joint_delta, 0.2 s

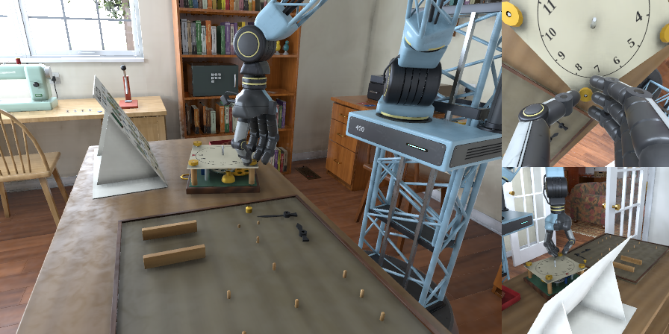R joints -47 37 -65 127 48 48 104, 547 -50 102, 1 0 -100, -90 -43 -1, 18, tips 0 -20 175, 30 15 177, 0 21 178, -30 17 177. Torso joints 476. Base. Camera 912 663 396, -42 -83 -38, -89 45 2

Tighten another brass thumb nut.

R488523477500523518569485t500503499i500500500m500495499r500500500 B500500500
